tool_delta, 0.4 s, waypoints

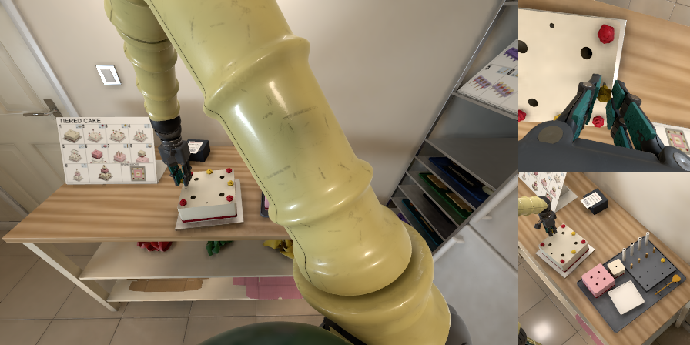R -281 472 564, -1 100 0, -100 -1 7, 20. Base. Head -37 38. Camera 616, 0 62 79, 100 0 0

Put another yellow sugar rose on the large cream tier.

R500501527500500500490 B500500500 E501500
